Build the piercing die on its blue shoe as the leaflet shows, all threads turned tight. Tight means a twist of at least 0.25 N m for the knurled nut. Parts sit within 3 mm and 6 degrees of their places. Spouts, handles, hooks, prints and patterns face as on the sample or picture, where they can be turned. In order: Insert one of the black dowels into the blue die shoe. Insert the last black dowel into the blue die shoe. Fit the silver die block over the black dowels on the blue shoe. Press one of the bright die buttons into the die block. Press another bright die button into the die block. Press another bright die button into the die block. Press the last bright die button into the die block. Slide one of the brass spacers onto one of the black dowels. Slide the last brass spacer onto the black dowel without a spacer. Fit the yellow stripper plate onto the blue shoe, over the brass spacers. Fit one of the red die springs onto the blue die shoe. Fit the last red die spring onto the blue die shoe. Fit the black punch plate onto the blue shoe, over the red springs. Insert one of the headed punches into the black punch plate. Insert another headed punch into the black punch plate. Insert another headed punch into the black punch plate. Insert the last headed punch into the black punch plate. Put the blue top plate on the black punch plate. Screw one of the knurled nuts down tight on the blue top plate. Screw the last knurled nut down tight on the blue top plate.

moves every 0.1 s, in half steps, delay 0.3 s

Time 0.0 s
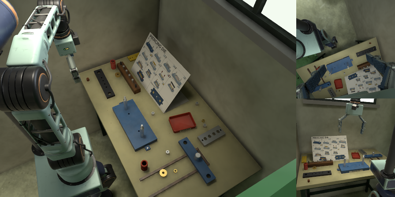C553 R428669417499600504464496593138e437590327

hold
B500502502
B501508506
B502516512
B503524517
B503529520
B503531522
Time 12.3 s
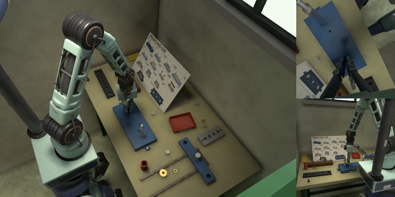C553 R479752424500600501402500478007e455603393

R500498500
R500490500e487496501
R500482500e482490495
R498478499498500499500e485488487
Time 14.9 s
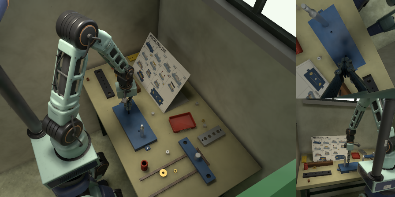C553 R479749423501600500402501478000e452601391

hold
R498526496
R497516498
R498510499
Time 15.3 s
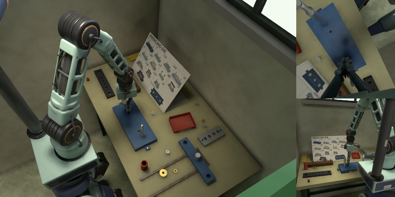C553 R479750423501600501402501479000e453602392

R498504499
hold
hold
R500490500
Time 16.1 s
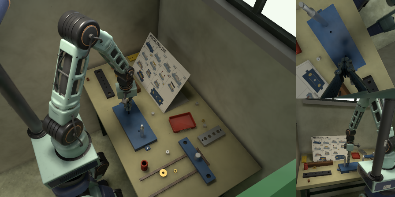C553 R479747424500600500402500478000e451600390

R540414526500500500500
R559430541
R569456558
R566492576
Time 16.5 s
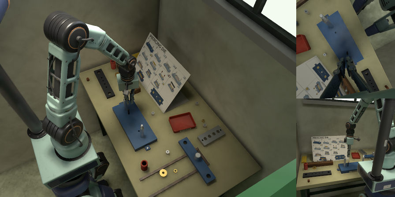C553 R483730427500600500402500478018e446596381

R550520589e543540572
R525538596e533546577
R501546599
R479550593
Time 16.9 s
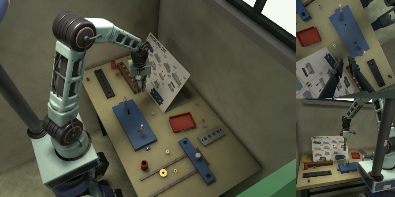C553 R497727442499600499402499478020e453601390

R465550588
R461548573
R465542553
R477534533
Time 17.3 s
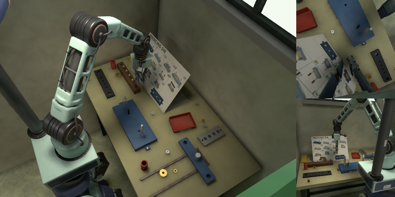C553 R494737462499600499402499478020e457611406

R487528515
R494522505
R499514502
R500508500
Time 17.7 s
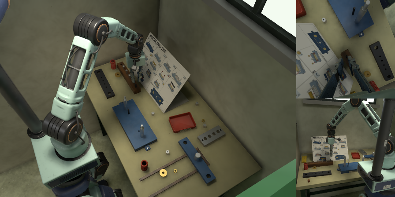C553 R488745470500600499402500478020e456617413

R500504500
R500502500
hold
hold
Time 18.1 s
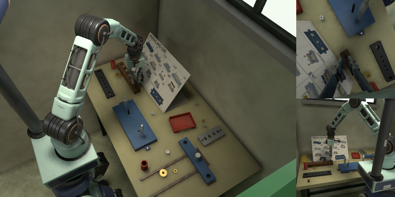C553 R488747471500600500402500478020e456618414

R500508500
R500518500
R500528500
R500530500
R500528500
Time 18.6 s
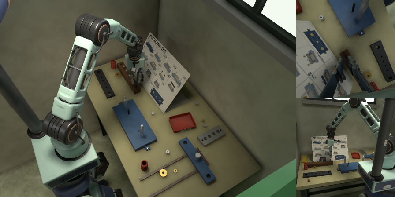C553 R488748471500600500402500478020e457619415

R500522500
R500516500
R500512500
R500506500
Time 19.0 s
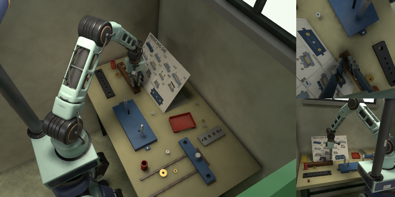C553 R488754471500600500402500478020e458622417

R500504500
hold
hold
R500500500500500500480
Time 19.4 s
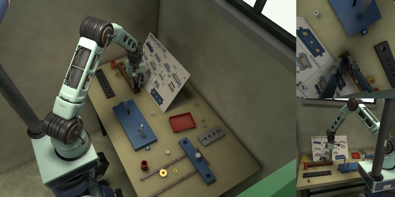C553 R488757471500600500402500478020e459623418

hold
hold
hold
hold
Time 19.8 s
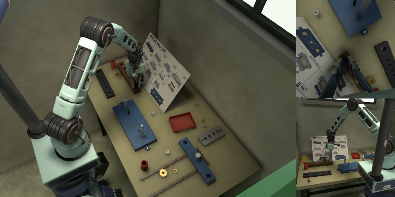C553 R488757471500600500402500478015e459623418

hold
hold
hold
R500486500
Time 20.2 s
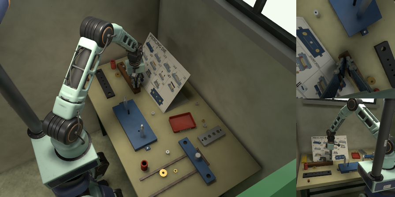C553 R488757471500600500402500478007e459623418

R500470500
R500452500
R500438493
R503428468
R504432439
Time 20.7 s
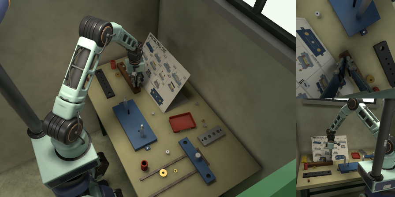C553 R488753471500600500402500478007e457620415

R506448416
R505470403e484454440
R507486397e486462444
R506494394e490468444
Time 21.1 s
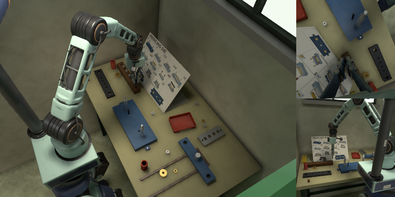C553 R488738461500600501402500478007e454608402

R508500395e492474448
R508504395
R507508393
R506508394
